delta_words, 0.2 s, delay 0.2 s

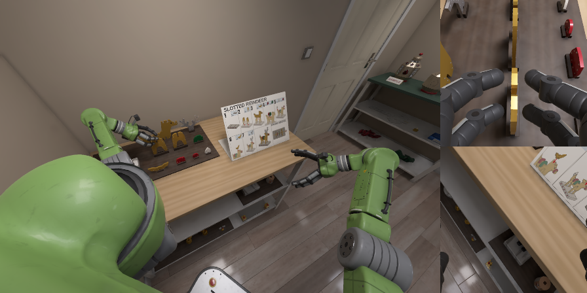R 330 543 408, -70 62 34, 19 -29 94, 126, tips 18 -74 147, 18 74 147, -18 74 147, -18 -74 147. L -350 551 604, 63 71 31, 44 0 -90, 18, tips 18 17 146, 18 -17 146, -18 -17 146, -18 17 146. Base. Head 33 45. Camera 683, 0 71 70, 100 0 0

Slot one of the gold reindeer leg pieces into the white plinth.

R right 0 tipaway 0 L right 7 down 30 away 4 tipaway 0 open 1t500500500i500500500m500500500r500500500 B500500500
